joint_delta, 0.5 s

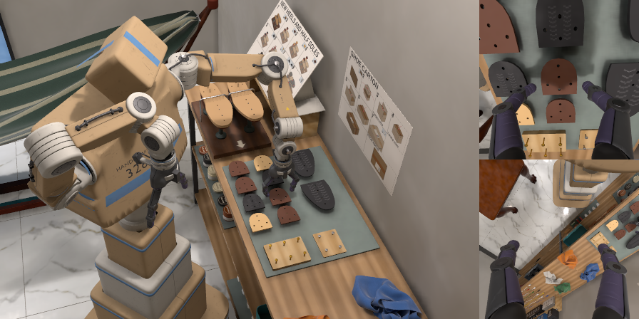R joints 155 19 -109 111 -71 58 91, 279 -158 500, 0 0 -100, 0 100 0, 126, tips 0 -74 146, 0 74 147. L joints 82 50 -120 94 -54 -8 1, 347 378 63, 0 0 -100, 67 74 0, 76, tips 0 47 146, 0 -46 147. Torso joints 596. Base. Camera 897 -883 1619, -35 61 -72, 86 51 1

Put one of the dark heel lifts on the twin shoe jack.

Ri500500500 L454477497449540497478500t500500500i500500500 B500500500
